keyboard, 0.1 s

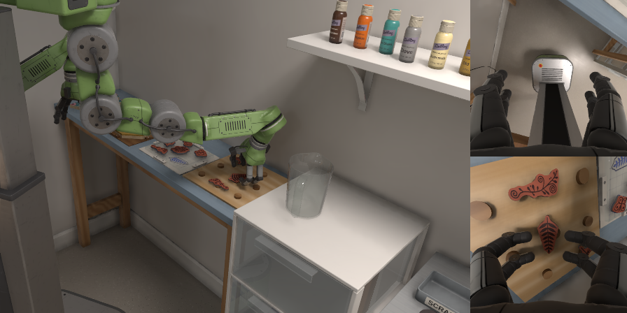R 76 746 1274, -26 92 31, -42 -39 82, 45, tips 19 -31 131, 18 31 131, -18 30 131, -18 -31 131. L -472 636 1350, 0 100 0, 94 0 -33, 126, tips 18 74 147, 18 -74 147, -18 -74 147, -18 74 147. Base. Camera 784, 3 47 88, 100 -7 0

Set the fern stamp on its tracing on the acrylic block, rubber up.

R> a1 f5 w2
